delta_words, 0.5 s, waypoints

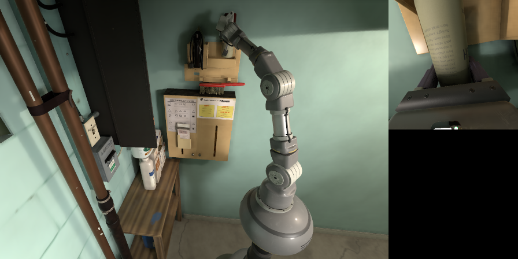R 189 164 1190, 11 18 98, -99 0 11, 68. Camera 1973, 0 55 83, 100 0 0

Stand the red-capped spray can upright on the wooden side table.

R right 1 up 22 tipaway 1 close 10
